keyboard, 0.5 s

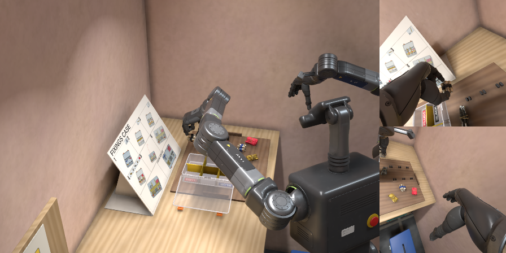R 431 946 1622, 0 100 0, -44 0 90, 96, tips 15 -12 123, 21 106 124, 4 106 125, -13 107 122, -28 104 102. L -1 1113 1641, -3 100 0, 98 3 -17, 18, tips 15 -24 124, 15 -68 125, 7 -45 63, -10 -42 56, -22 -42 51. Camera 1221, -1 55 84, 100 1 0

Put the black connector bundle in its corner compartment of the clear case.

L> d7 r4 s47 e1 x15
